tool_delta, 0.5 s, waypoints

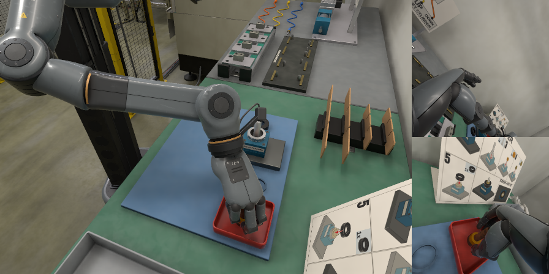R 63 464 270, 1 100 1, 32 0 -95, 38, tips 16 20 123, 26 74 124, 6 74 125, -13 40 67. L 83 224 1069, -6 -16 -98, -100 0 6, 96, tips 17 13 122, 29 -106 123, 6 -107 125, -18 -107 121. Base. Camera 1379, -2 69 72, 100 3 0

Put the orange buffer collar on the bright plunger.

R500500514500500500492t500506500i500495500m500494500r500500499 L500500500 B500500500
